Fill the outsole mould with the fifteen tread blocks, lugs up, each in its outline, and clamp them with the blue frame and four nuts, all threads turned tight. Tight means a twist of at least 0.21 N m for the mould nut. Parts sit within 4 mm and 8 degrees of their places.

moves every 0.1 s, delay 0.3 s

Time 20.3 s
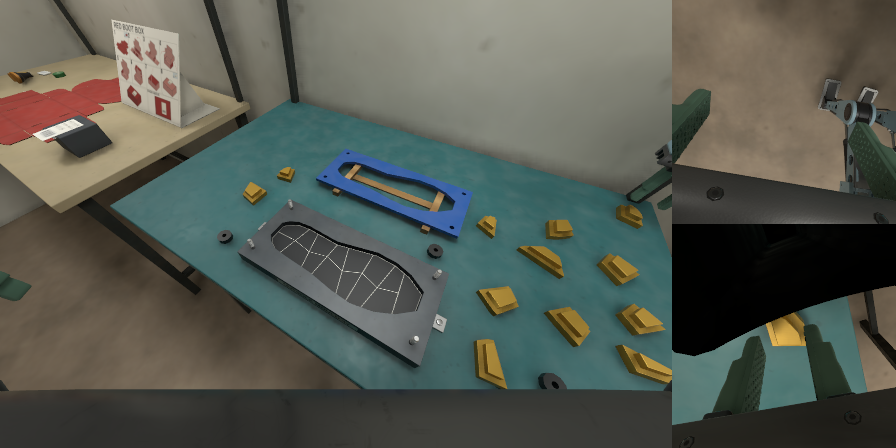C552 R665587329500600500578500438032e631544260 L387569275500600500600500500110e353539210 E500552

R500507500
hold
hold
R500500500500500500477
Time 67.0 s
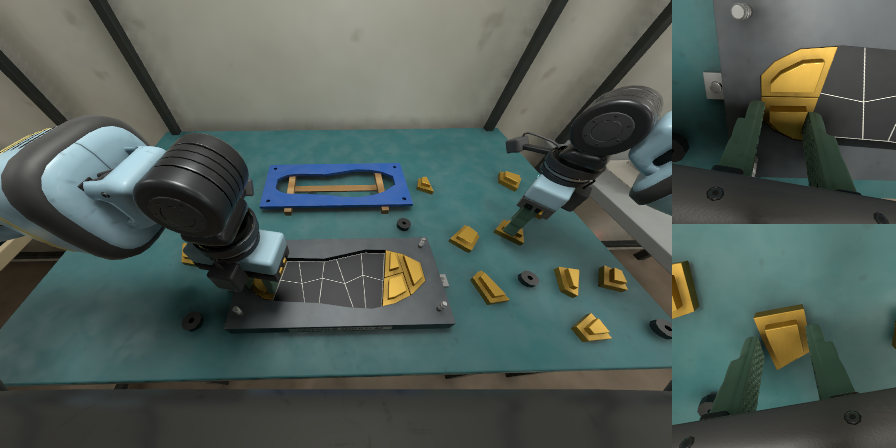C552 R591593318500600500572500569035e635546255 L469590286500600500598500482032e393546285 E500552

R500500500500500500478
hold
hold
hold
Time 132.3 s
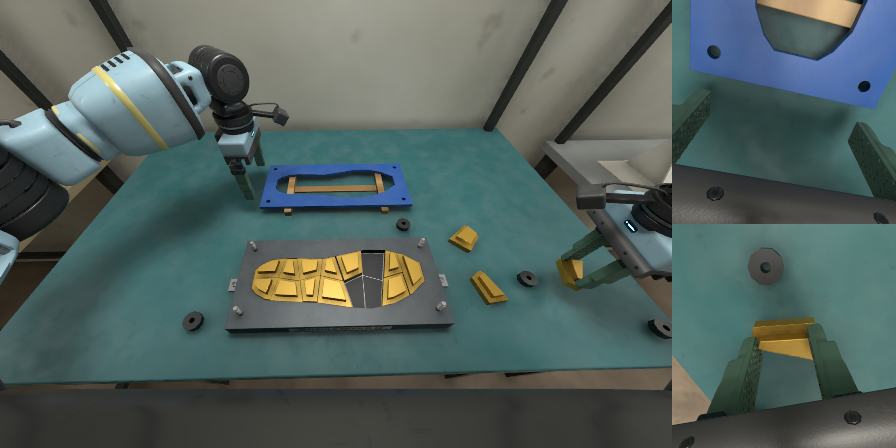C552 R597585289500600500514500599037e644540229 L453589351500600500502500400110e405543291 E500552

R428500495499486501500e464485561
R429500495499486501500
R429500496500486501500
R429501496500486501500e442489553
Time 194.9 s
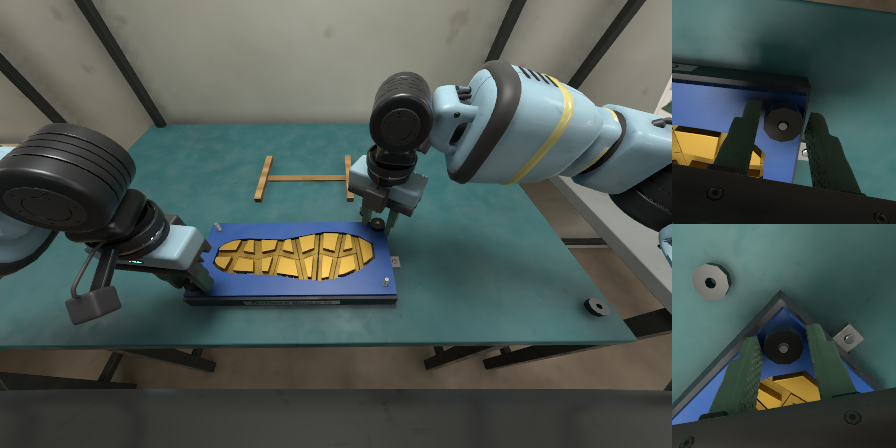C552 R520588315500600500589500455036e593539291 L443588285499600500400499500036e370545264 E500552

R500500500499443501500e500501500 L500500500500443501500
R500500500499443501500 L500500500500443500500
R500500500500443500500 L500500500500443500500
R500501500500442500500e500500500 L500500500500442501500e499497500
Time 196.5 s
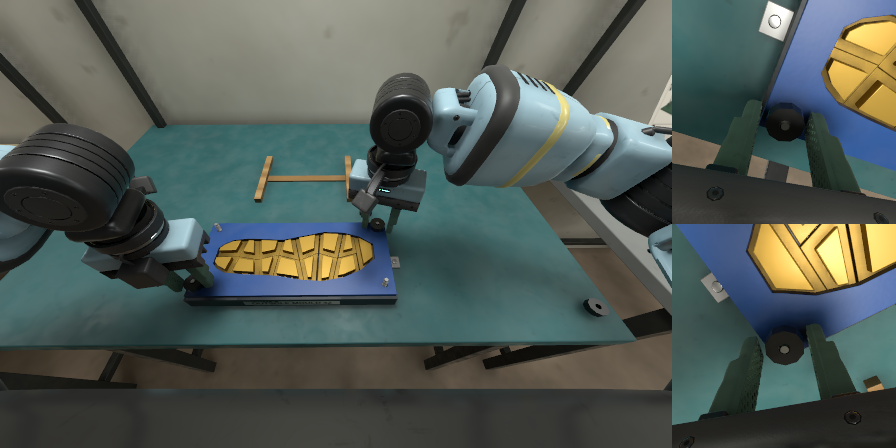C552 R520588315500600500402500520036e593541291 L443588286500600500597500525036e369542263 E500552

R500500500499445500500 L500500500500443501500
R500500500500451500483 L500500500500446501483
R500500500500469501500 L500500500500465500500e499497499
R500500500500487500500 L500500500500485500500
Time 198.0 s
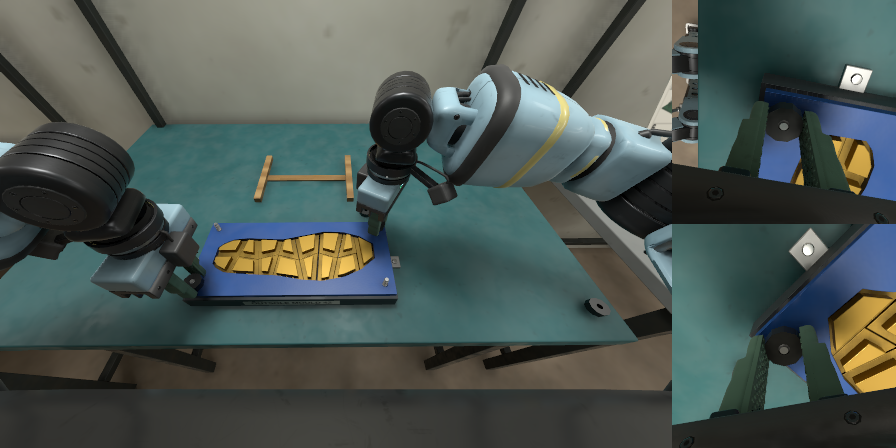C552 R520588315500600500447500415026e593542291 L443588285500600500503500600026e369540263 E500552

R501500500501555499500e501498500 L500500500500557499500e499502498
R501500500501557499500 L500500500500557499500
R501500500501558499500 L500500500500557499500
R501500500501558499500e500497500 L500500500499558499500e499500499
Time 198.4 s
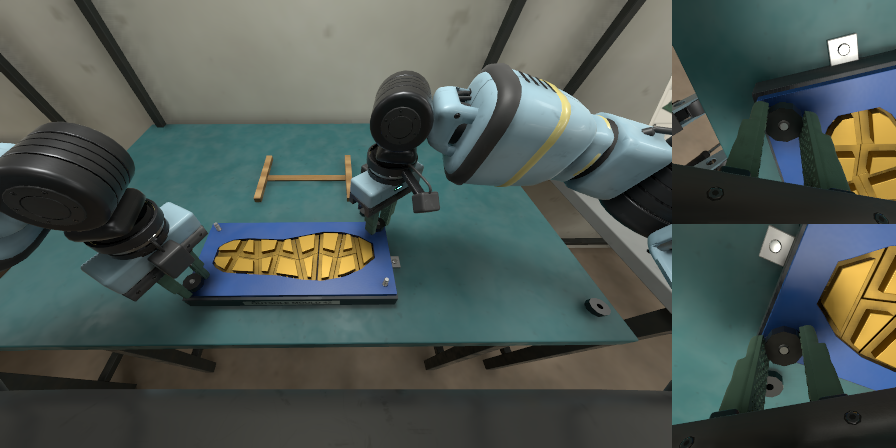C552 R520587315500600500414500450026e593542291 L443588285500600500554500584026e369541263 E500552

R501500500501557499500 L500500500499558499500
R501500500501558498500 L500500500499557499500
R501500500501558498500e500496500 L499500500499557499500
R502500500501558499500 L499500500499558499500
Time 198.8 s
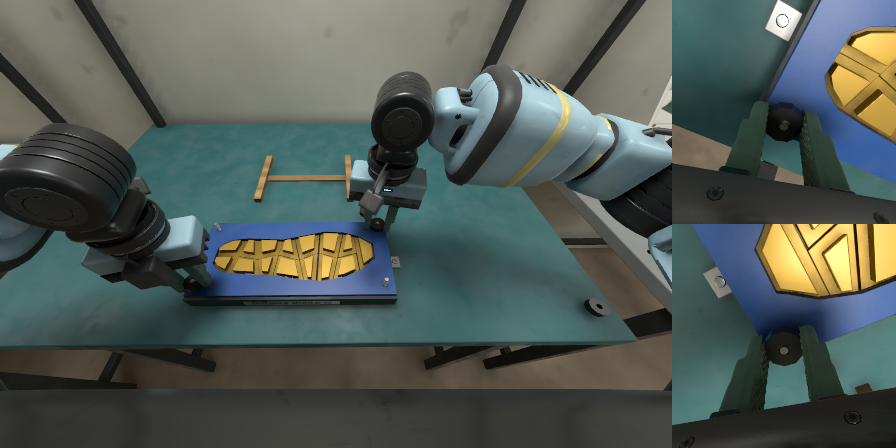C552 R520588315499600499405499531026e593541291 L443588286500600500599500514026e370541264 E500552

R502500500501557499500 L499500500499558499500e500499499
R502500500501558499500 L499500500499558499500
R502500500501558498500 L499500500499558499500
R502500499501557498500e500496500 L499500500499557500500
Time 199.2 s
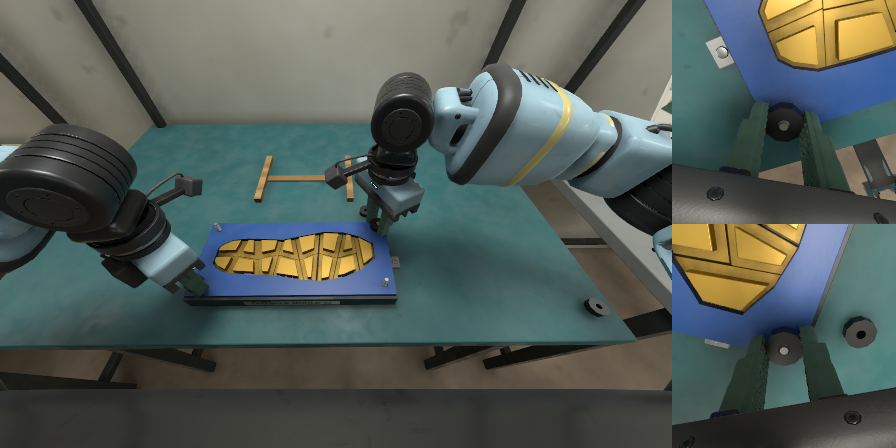C552 R520588315499600500461500592026e593541291 L443588286500600500576500435026e370542264 E500552

R502500499501558498500 L499500500499557500500
R502500499501558498500 L499500500499558500500e500500500
R502500499501558498500 L499500500499558500500
R501500499501557498500e500497500 L499500500499557500500
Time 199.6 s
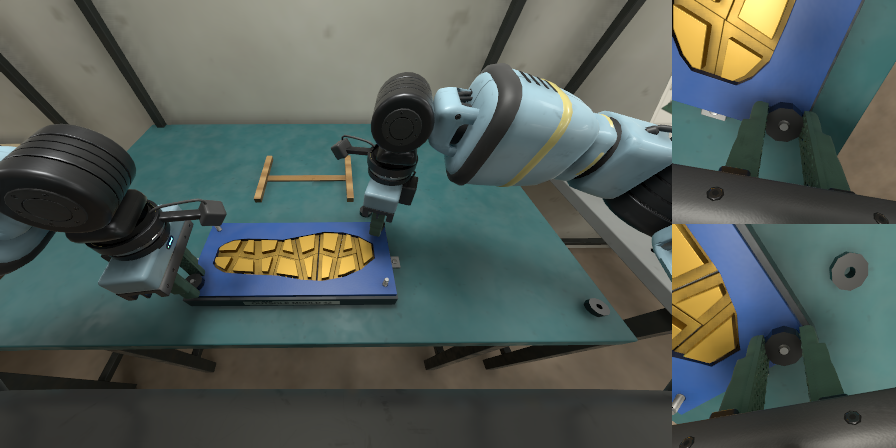C552 R520588315499600500543501590026e593540291 L443588285500600501502501400026e370543263 E500552

R501500499500557498500 L499500500499557500500
R501500499500557498500e500496500 L499500500499557500500
R501500499500557498500 L499500500499557500500
R501500499500558498500 L499500500500558500500e501499500
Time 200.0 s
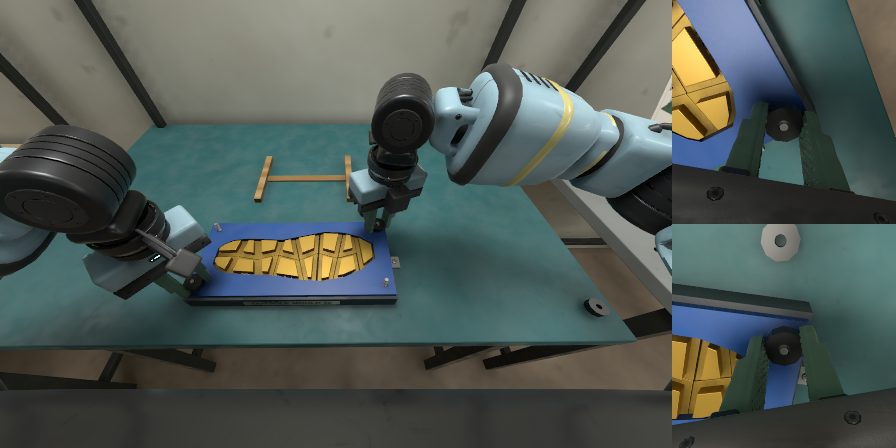C552 R520588315499600500596501526026e593540291 L443588285500600501426500433026e370544263 E500552

R501500499500558498500 L500500500500558500500
R501500499500558498500e499494500 L500500500500558500500
R500500499500554499500 L500500500499557500500
R500500499500549499510 L500500500499554500510
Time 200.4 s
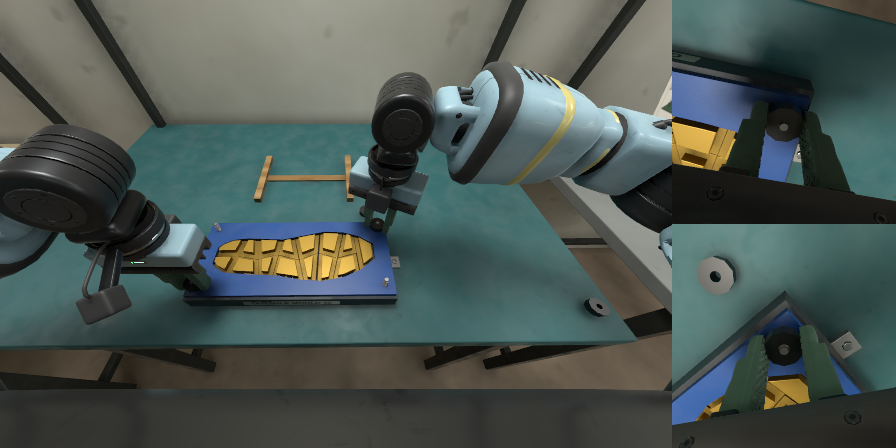C552 R520588315499600500584501445026e593539291 L443588285500600501401500511026e370544264 E500552

R500500499500531499500 L500500500499535500500
R500500500500512499500 L500500500499514500500
hold
hold
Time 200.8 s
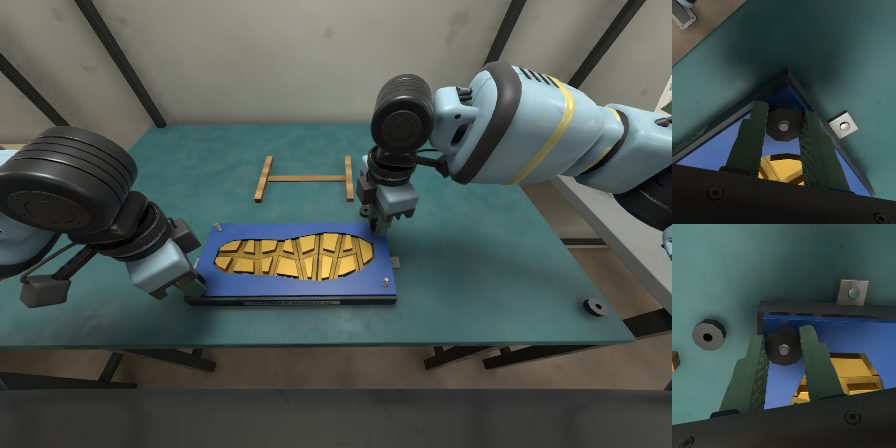C552 R520588315499600500519500402030e593538291 L443588286500600501442499581030e370546264 E500552

hold
R500500500500480500500 L500500500501476500500e499495499
R500500500500459500500 L500500500501453500500
R500500500499449500500e500499500 L500499500500444500500
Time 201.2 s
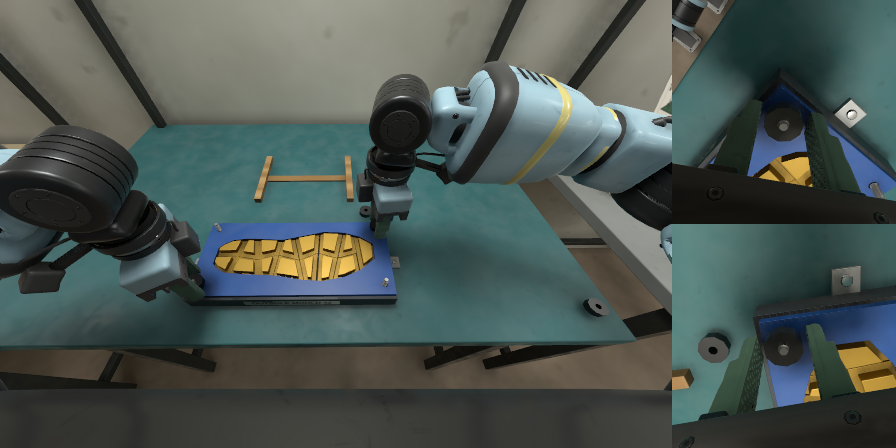C552 R520588315500600500508500400036e593538291 L443588286500600500452500588036e370546264 E500552

R500500501499445500500 L500500500500443500500
R500500501499443501500 L499500500500442501500
R500500500499442501500 L499500500500442501500e499498500
R500500500499442500500e500500500 L500500500500442500500
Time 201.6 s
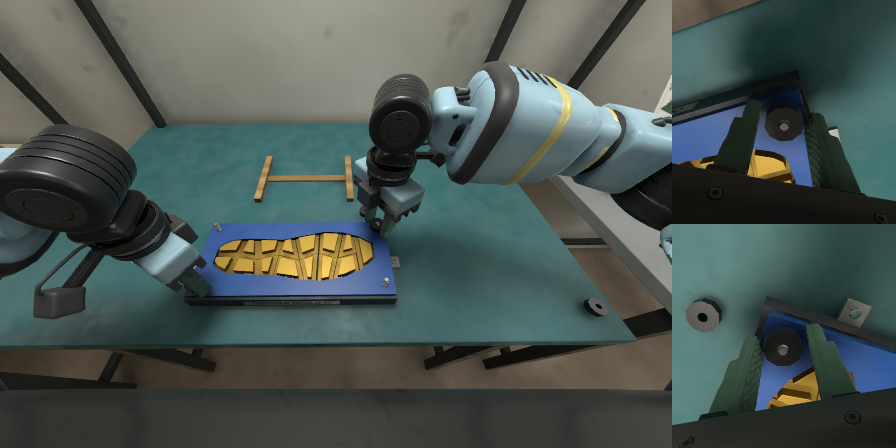C552 R520588315501600500562500421036e593538291 L443588286500600500409500541036e370545264 E500552

R500500500499442500500 L500500500500442500500
R500500500500443500500 L500500500500443501500
R500501500499443500500 L500500500500442501500
R500500500499443500500e500500500 L501500500500443501500e500497501
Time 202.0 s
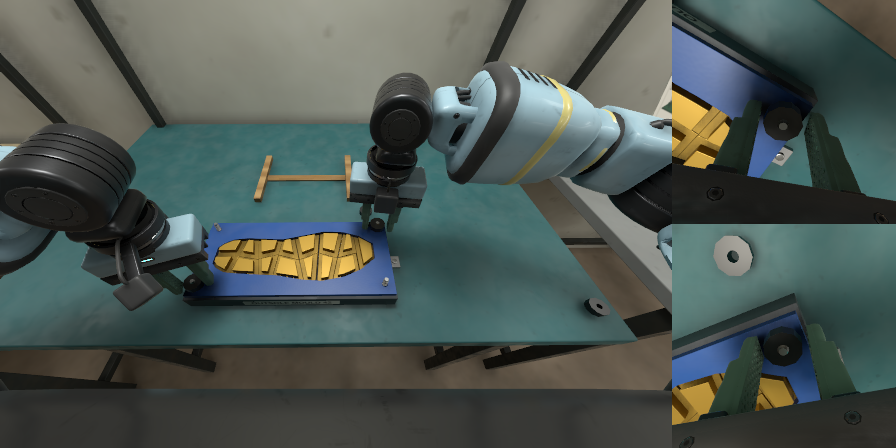C552 R520588315500600500600500496036e593539291 L443588286500600500409500458036e370544264 E500552

R500500500499442500500 L500500499500443500500
R500500500499442501500 L500500499501443500500
R500500500499443501500e500501500 L500500500500443501500
R500500500500443500500 L500500500500442501500
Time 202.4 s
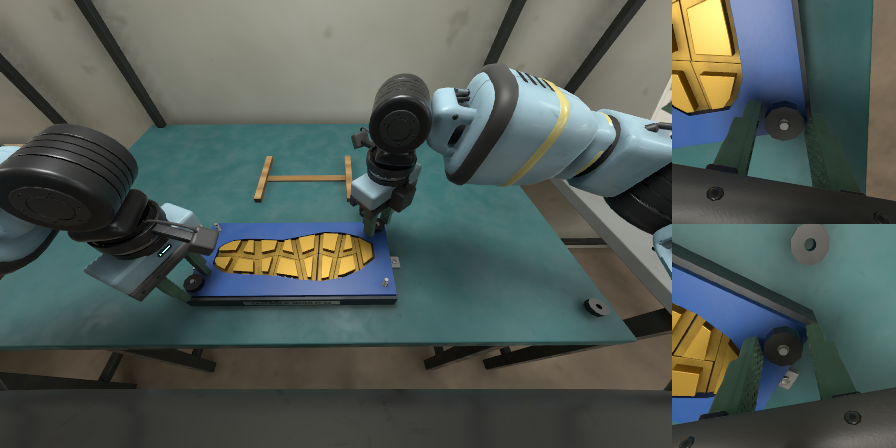C552 R520588315500600500569500572036e593540291 L443588285499600499472499404036e370543264 E500552

R500500500500442500500 L500500500500442500500e500497499
R500500499499442500500 L500500500500442500500
R500500500499443500500e500500500 L500500500500443500500
R500500500499443500500 L500500500500443501500
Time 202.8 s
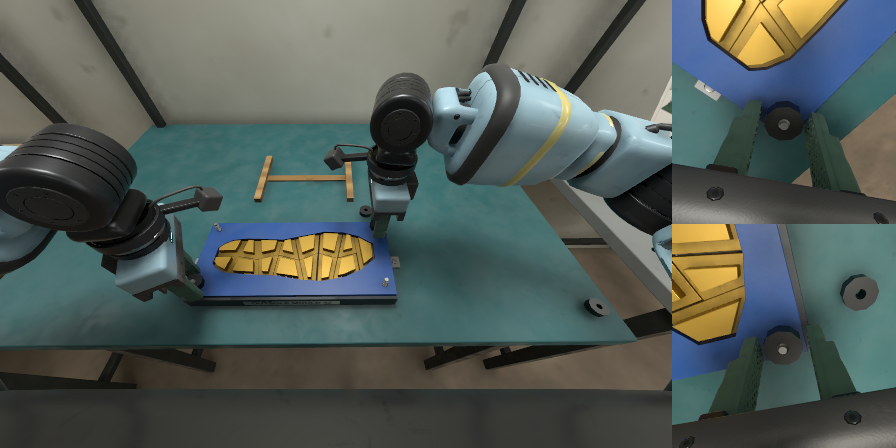C552 R520588315500600500491500600036e593540291 L443588285500600500554500416036e370543264 E500552

R500500500499443501500 L500500500500443501500e500495500
R500500500499443501500 L500500500500443500500
R500500500500442501500e500499500 L500499500501442500500
R500500500500443500500 L500500500500445500500
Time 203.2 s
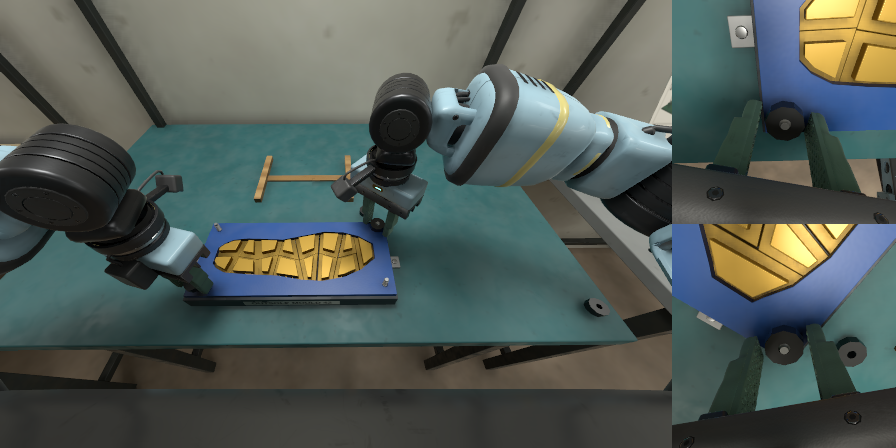C552 R520588315500600500420500560036e593541291 L443588285500600500599500484036e369542263 E500552

R500499500500442500500 L500500500500464500500
R500500500499442500500 L500500500500486500500
R500500500499445500500e500500500
R500500500499448500483 L500500500500500500483
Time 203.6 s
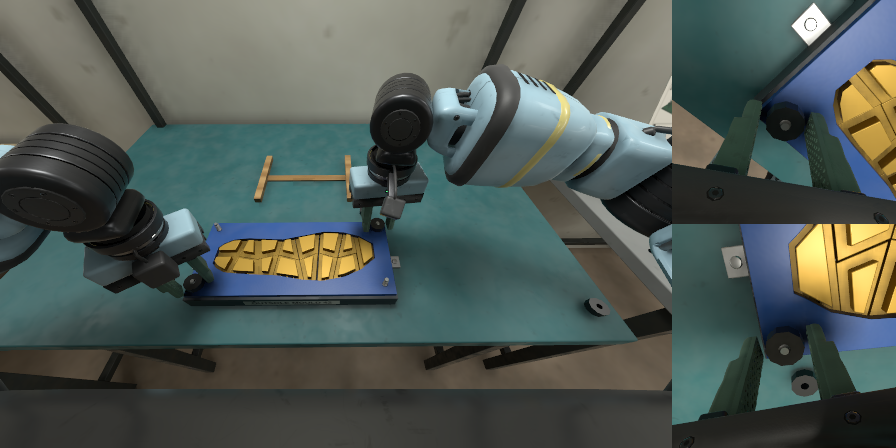C552 R520588315500600500402500478036e593541291 L443588285501600500580499560036e369541263 E500552

R500500500500466500500
R500501500500486500500
hold
hold
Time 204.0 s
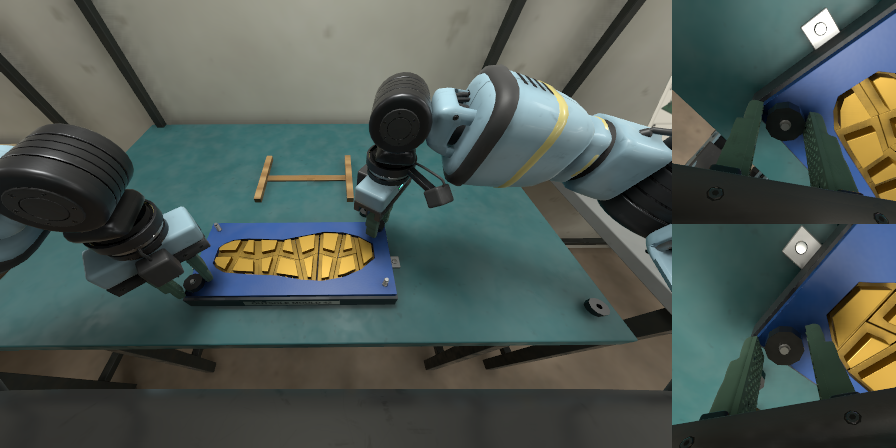C552 R520588315500600500445500416028e593542291 L443588285501600500576499564027e369541263 E500552

hold
R500500500500515500490 L500500500500516500490
R500500500500531500500e501498500 L500500500500534500500e501498500
R500500500501545500500 L500500499500547500500
R500501501501553500500 L500500499500554500500
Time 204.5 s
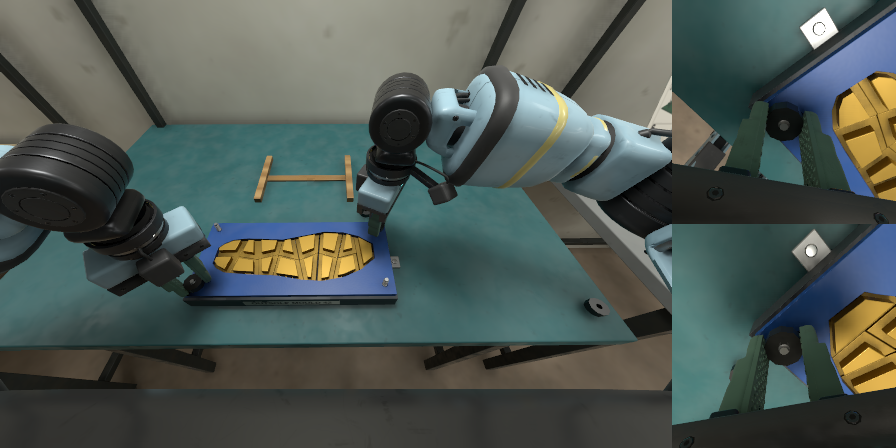C552 R520588315500600500450500413026e592542291 L443588286501600500576499564026e369541263 E500552

R500501501501556500500e500498500 L500500499500557500500
R501501501501557499500 L500500499499558500500
R501501501501558499500 L500500499499558500500e500501501
R501501501502560499500 L499500499499560500500
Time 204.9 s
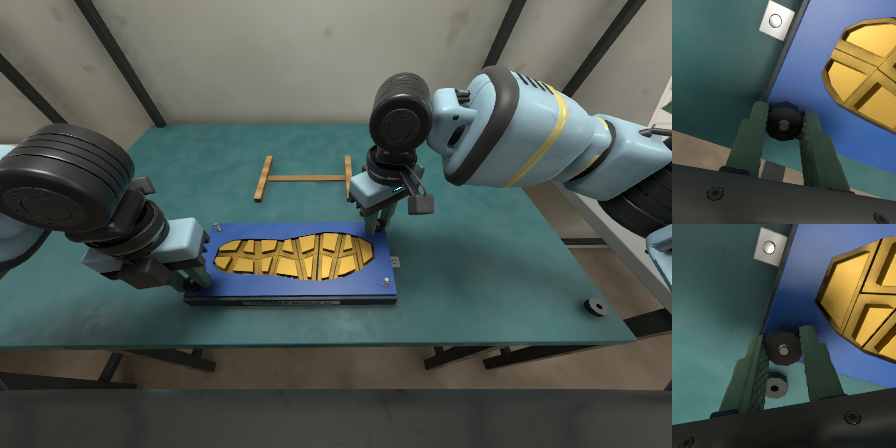C552 R520588315500600499410500456026e593542291 L443588285501600500600499507026e369541263 E500552

R501501501502560498500e500497500 L499500499499561500500
R501501501501560498500 L499500499499561500500
R502501500501560499500 L499500499499560500500e500500500
R502501500501560499500 L499500500499560500500
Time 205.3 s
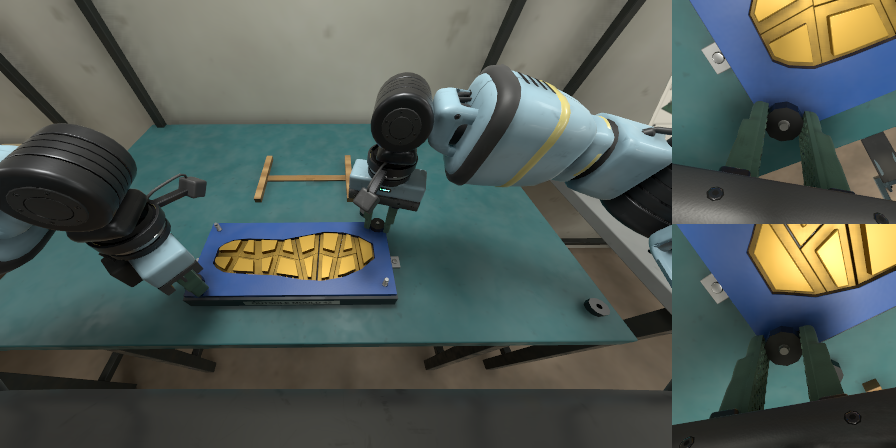C552 R520588315499600499408499540026e593542291 L443588286500600500570500429026e370542264 E500552

R502501500501560498500e500497500 L499500500499561500500
R502501500501561498500 L499500500499561500500
R502501500501560498500 L499500500499553500500e500501500
R502501500501560498500e500496500 L499500500499544500500
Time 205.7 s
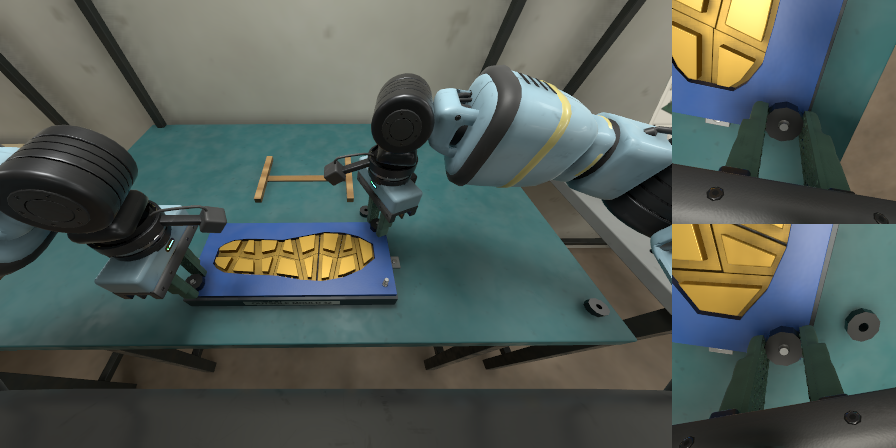C552 R520588315499600500472500596026e593541291 L443588286500600501489501401026e370543264 E500552

R502501499501560498500 L499500500499528500500
R501501499501559498500 L499500500499511500500
R501501499501553498500
R501501499500541498500e500497500
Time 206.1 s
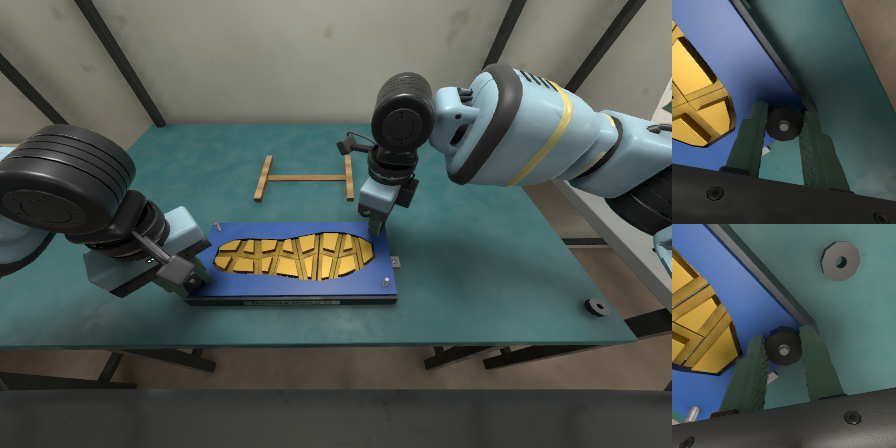C552 R520588315499600500558501582026e593540291 L443588285500600501422500438026e370544264 E500552

R501501499500525498500
hold
R501501499500503499500
hold
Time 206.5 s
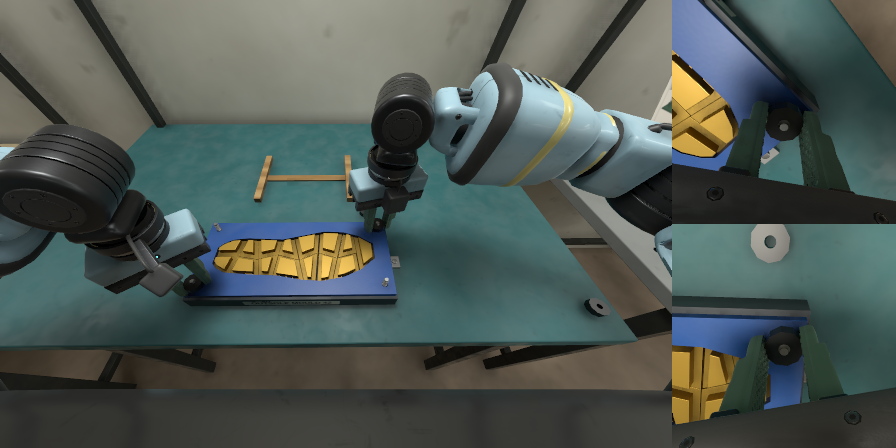C552 R520588315499600500598501520026e593540291 L443588285500600501416500445026e370544263 E500552

hold
L499500500500509500500
L499500500500517500500
L499500500500513501500
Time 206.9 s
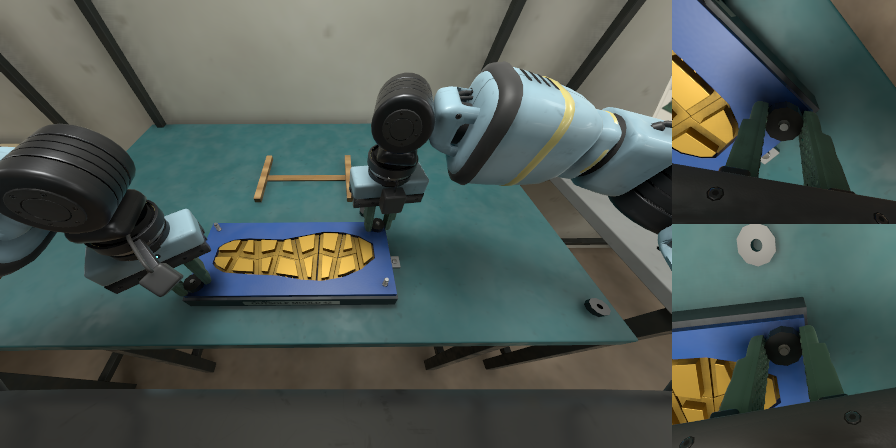C552 R520588315499600500599501511026e593539291 L443588285500600500416500446026e370544264 E500552

L499500500500506501500
hold
hold
R501501499500500499510 L499500500500501500510
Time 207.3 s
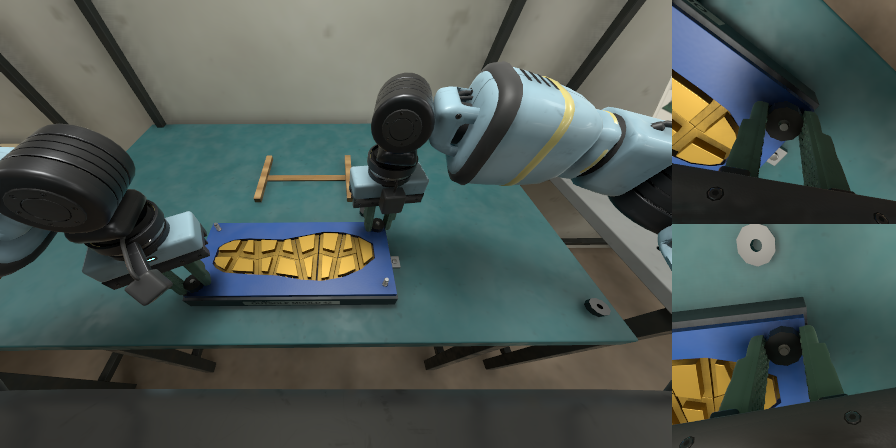C552 R520588315499600500599501511026e593539291 L443588285500600500409500458026e370544264 E500552

hold
hold
hold
hold
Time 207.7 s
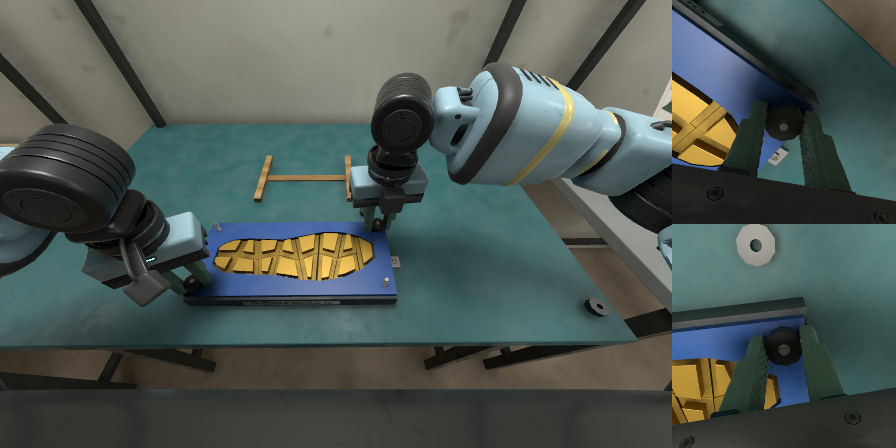C552 R520588315499600500599501511028e593539291 L443588285500600501409500459034e370544263 E500552

hold
R500494500 L500495500
R502487499500499500500 L502488501500499500500
R508480497500494500500 L508480504500493501500
R518477493500487500504 L516478510500484501504e516487520
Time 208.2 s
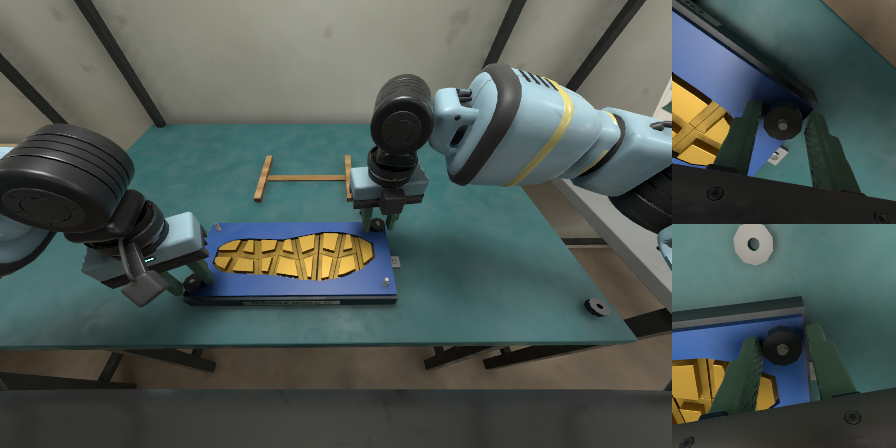C552 R520588315500600500599500511036e593539291 L443588285500600500408500460036e370544263 E500552

R534484486499476500500 L529485519500470500500e526487529
R548493481499467500500 L540494525499458500500e536491536
R556499478499461500500 L547499529500451500500e544494538
R560500475499457500500 L550500531500447500500e547492535
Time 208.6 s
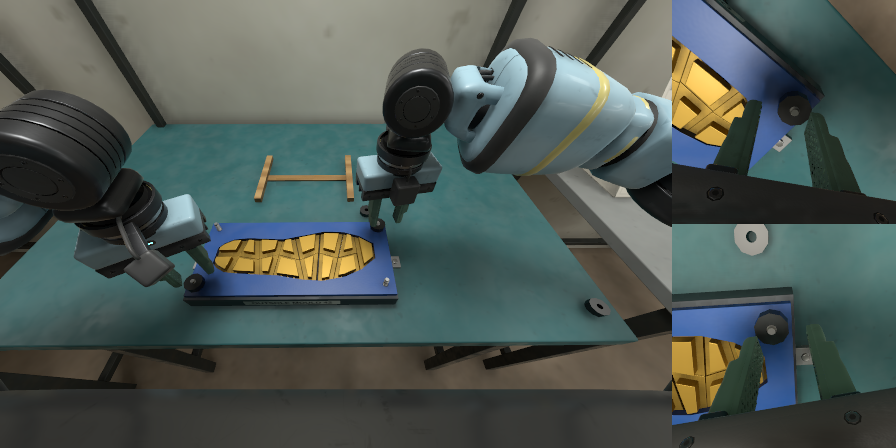C552 R524581313500600501598500520040e597536289 L446581287499600501414500450040e373540268 E500552

R562501473499455500500 L551500532500445500500
R560500474499456500500 L551500532501446500500
R559500476499457500500 L550501531501447501500
R557500477499459500500 L547500530501449500500
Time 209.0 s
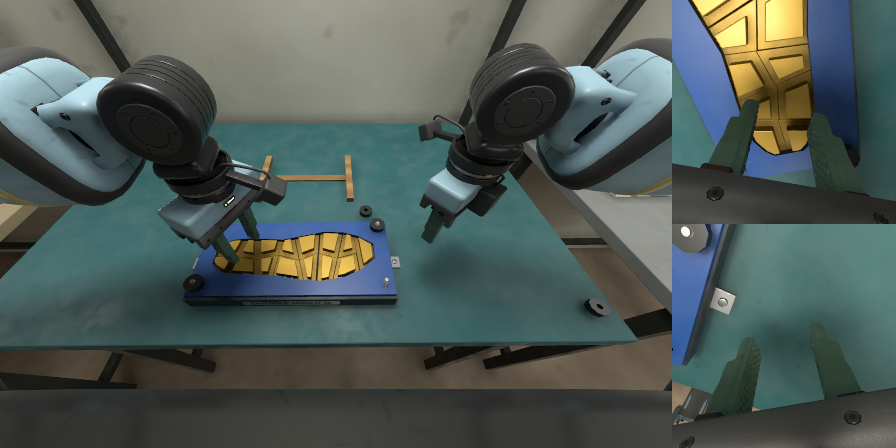C552 R547579304500600500572500569040e617537276 L465579299500600499466499406040e391537283 E500552

R555501477499461500500 L545501529501452500500e546493513
R554501477499461500500 L545501529501452500500
R553505477499461500500 L544505528501453500500
R551511478499462500500 L543511527501454500500
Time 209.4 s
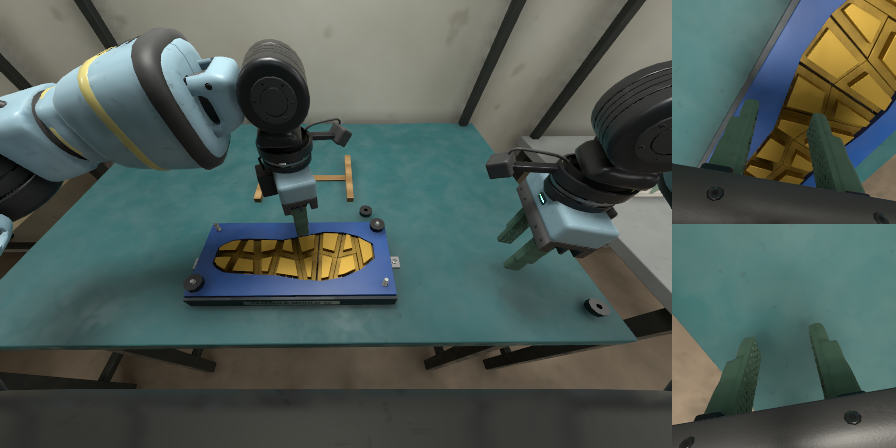C552 R572579293499600500518500598040e636540253 L486579312500600499541499409040e412535293 E500552

R548516480500464500500 L541517526501456500500
R541521483500470500500 L535521523501462500500e541508499
R530521487500477500500 L526522517501472499500e533508499
R516516493500487500500 L514517510501484499500
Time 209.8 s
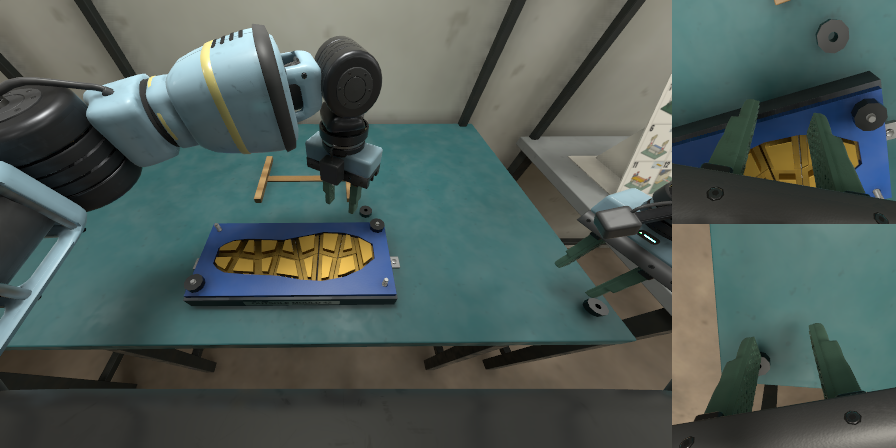C552 R595582283500600500463500593040e645541227 L505582324500600499590500457040e434535297 E500552

R506509498500495500500 L505511505501493499500
R501504500 L500506502
R500501500 L500502501500500500500
L500500500
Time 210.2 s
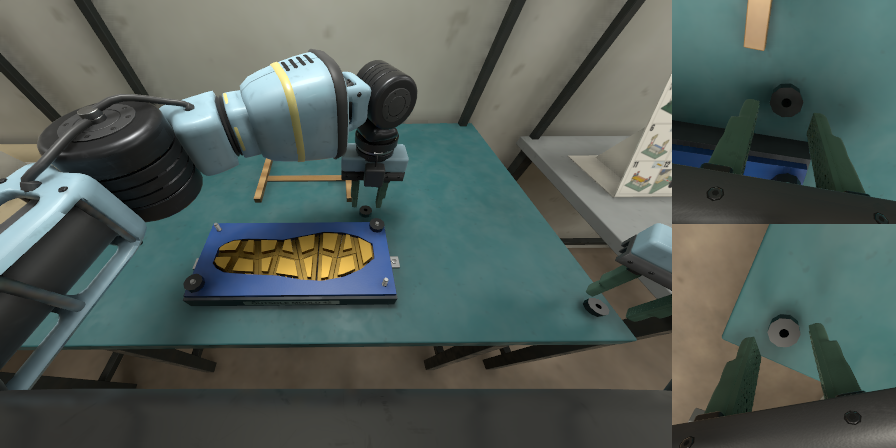C552 R608590278500600500434499575040e646540211 L517590331500600500600500498040e448538296 E500552

hold
hold
R500501500 L499502500500503500500
R500503501 L499505500500505500500
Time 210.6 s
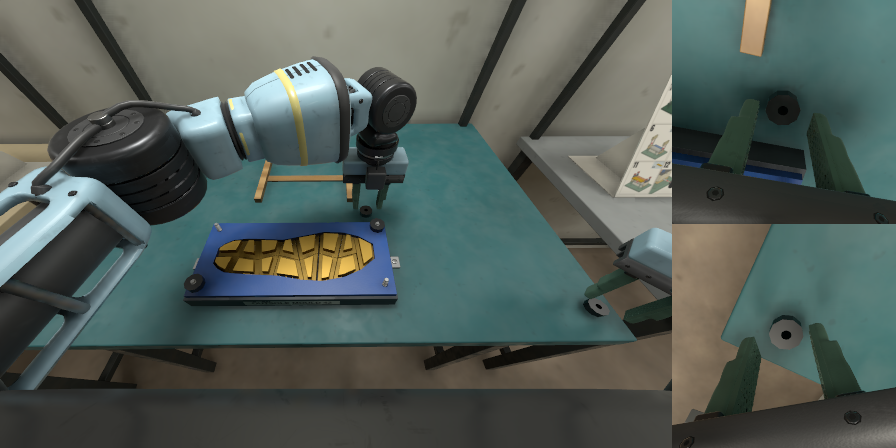C552 R609591277500600500433499574040e646540210 L517591332500600500600500500040e449539296 E500552

R500507501 L499510500500505500500
R500510501499500499500 L499513500500504501500
R500512501 L499512500500503501500
R500511501 L500507500
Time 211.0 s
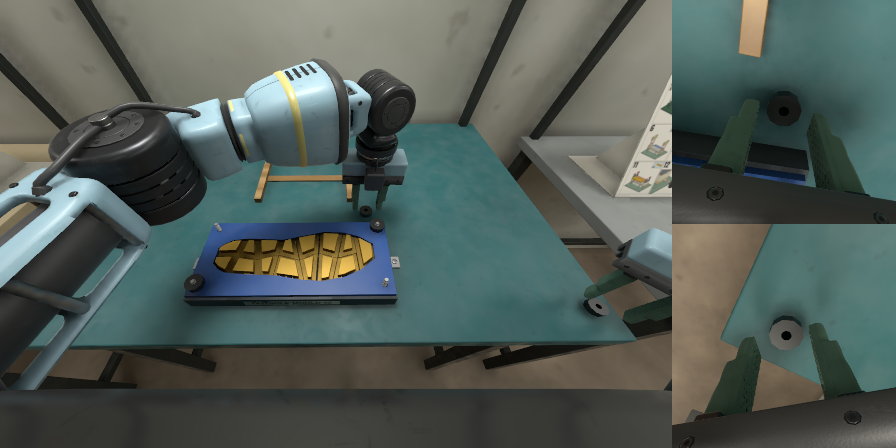C552 R609592278500600500433500574040e646540210 L517592332500600500600500496040e449539296 E500552

R500508500
R500504500
L500500500
hold
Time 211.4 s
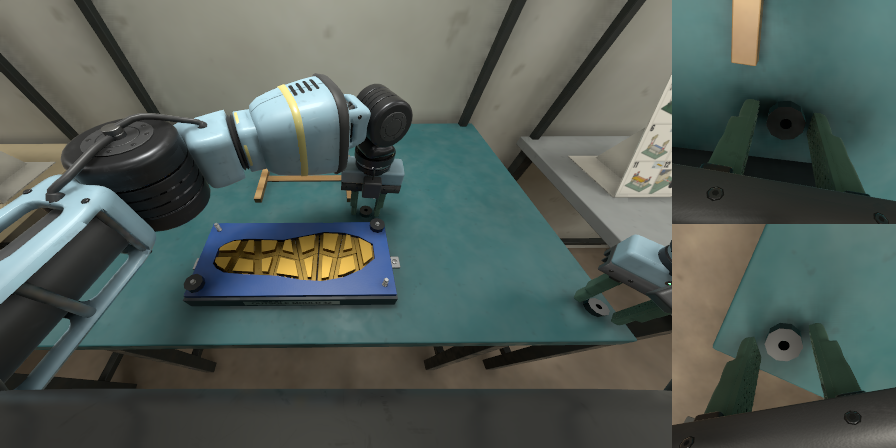C552 R608596278501600499433501574040e646540211 L517597332500600500600501492040e449542296 E500552

R500500500500500500474 L500500500500500500474
hold
hold
hold
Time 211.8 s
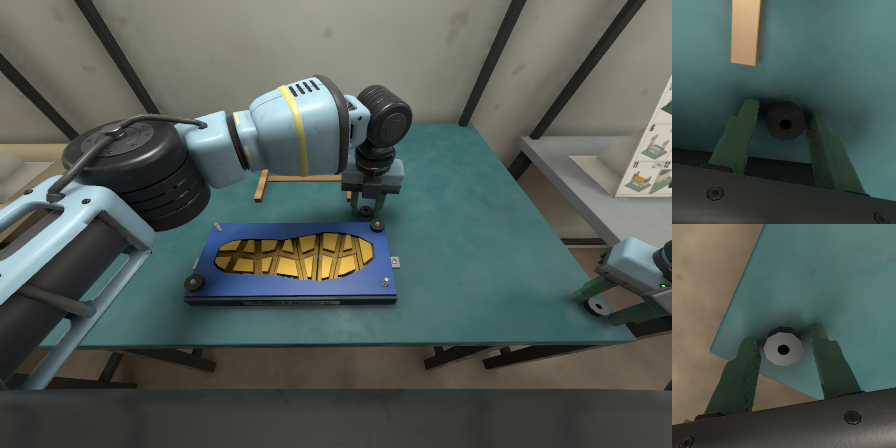C552 R609598278501600499433501574040e646540211 L517597332500600500600500492040e449542296 E500552

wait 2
R498493500500499500500 L499494500500499500500
R493484500500496500500 L496486499500497500500
R479469502501486500500 L486471497500490500500
R463458504500476500500 L473459494500482500500e470476501
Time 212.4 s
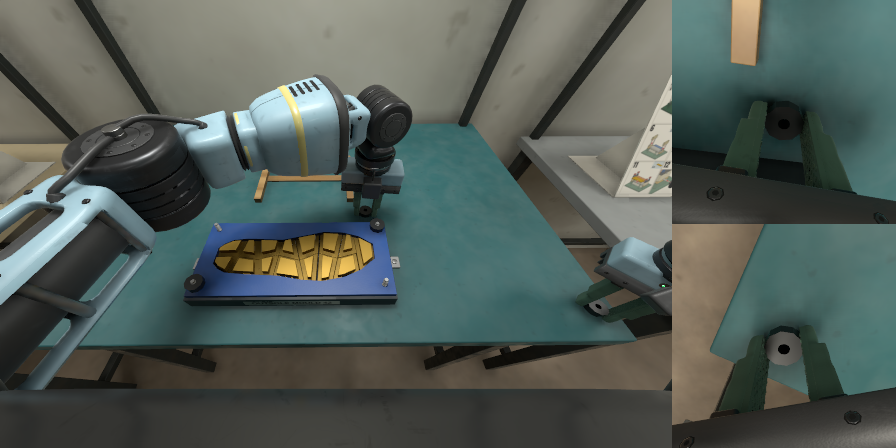C552 R609598278501600499433501574026e646541211 L517597332500600500600500492028e449542296 E500552

R446458506499466500500 L457458490500472499500e454474500
R436466506499459501500e488495567 L445465488499464500500e443481497
R430480506499455501500e481492572 L440479487499460500500e441489493
R430493507500455501500e472493573 L439492485499459500500e439495488
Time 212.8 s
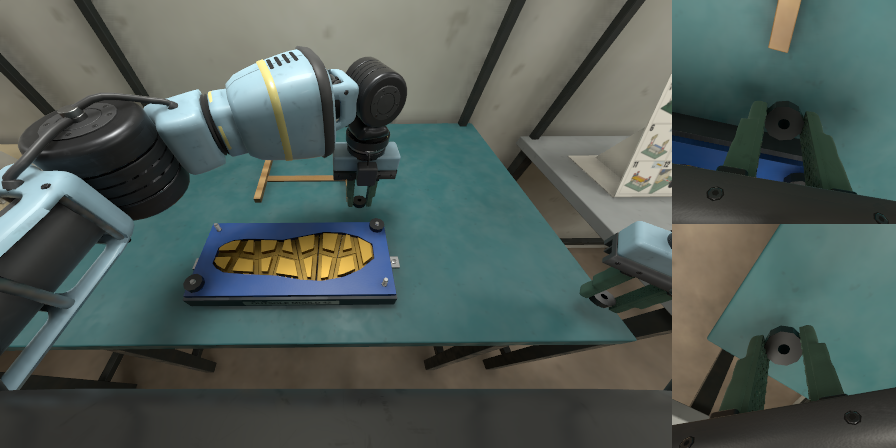C552 R600585279501600500420500560026e646541218 L511585331500600501600500506028e441536297 E500552

R429500506500454501500e463498574 L438500484499458500500e439498484
R430500506500455501500e454497570 L438500486500458501500
R430500506499455501500e445497566 L438500486500459501500
R430500506499455501500e440498559 L439500485500459500500
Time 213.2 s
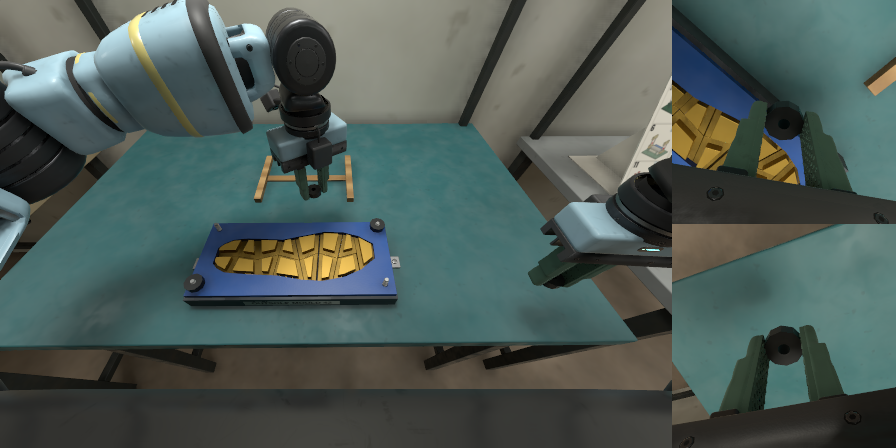C552 R571576281501600500400501500026e638538249 L486575325501600501581499559028e416530294 E500552

R433501506500457501500e438500549 L443501486499461500500
R438500505500460501500e440501539 L449500487499465500500
R455500503500471501500e454502525 L464500491500475501500
R473500502500483501500e472501513 L479500495500485501500
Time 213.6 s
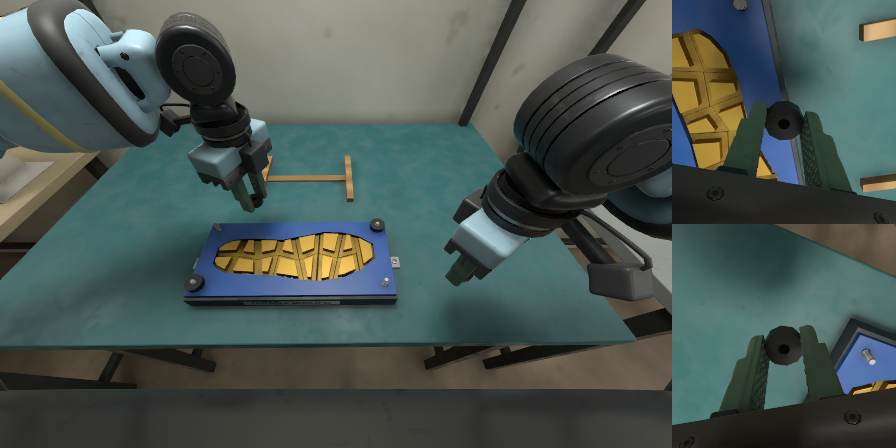C552 R541576284500600499422500437026e616537277 L460576319500600501532499595028e392530283 E500552

R488500502500492501500e489499505 L491499498500493501500
Re497499501 L498499500500498500500
hold
R501500500500500500500
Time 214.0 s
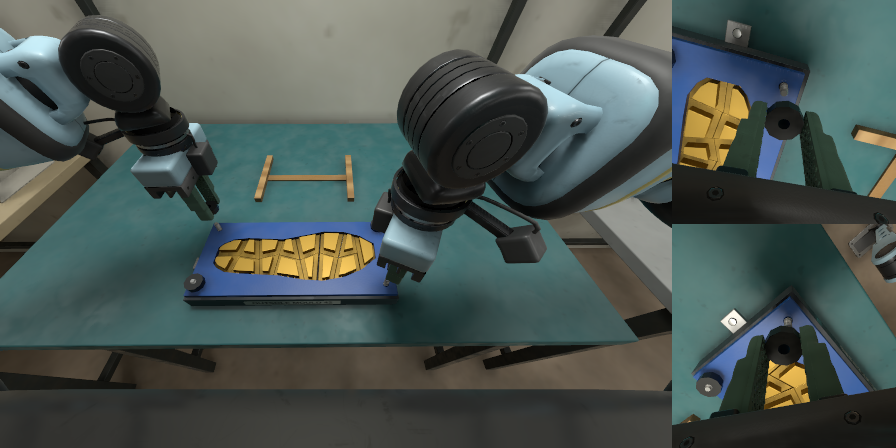C552 R521575285500600500457500410026e596538289 L444575315500600500494500600028e380530273 E500552

R500500500
hold
R500501500 L500500500
R500502500 L499502500
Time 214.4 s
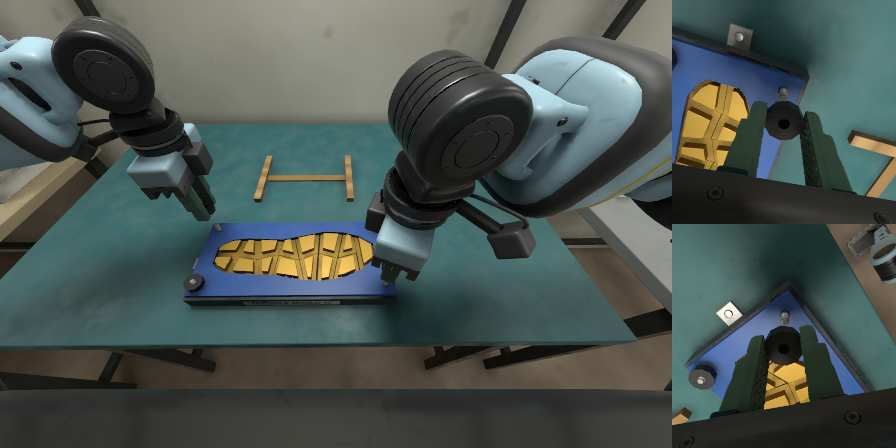C552 R520576286500600500459500409026e595538290 L443575315500600500492500600028e379530273 E500552

R500505499 L499506499
R500511499 L500511499
R500515500 L500515499
R500514500 L500514500
R500510500 L499511500
